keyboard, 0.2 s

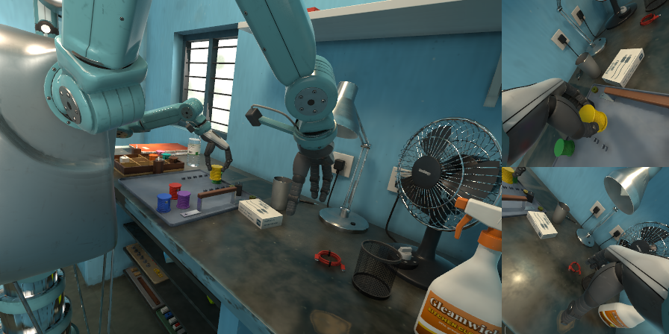R 127 171 452, 0 100 0, 60 0 80, 96, tips 15 -12 123, 21 106 124, 4 106 125. L -90 257 902, 1 100 0, -97 1 -24, 31, tips 15 -23 124, 21 -69 125, 4 -69 125. Base. Camera 376, 3 25 97, 99 -13 0

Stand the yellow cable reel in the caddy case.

L> a35 r12 w24 e1 x15 thumb 1 -5 -2 index 0 4 -1 middle 0 2 0
